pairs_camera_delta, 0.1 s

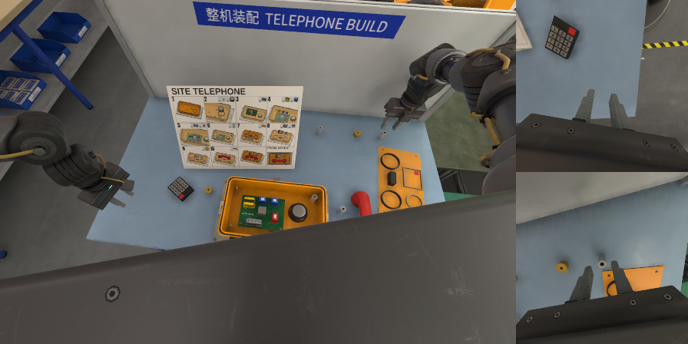R 500 -174 848, 0 44 90, 99 11 -5, 34. L -396 78 662, 0 45 89, -41 82 -41, 28. Base. Camera 1559, 0 -45 -90

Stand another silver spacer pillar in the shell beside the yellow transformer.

R: position x=+0 y=+4 z=+4 | L: position x=+0 y=+0 z=+0 | base forward=+0 left=+0 turn_left=+0.0
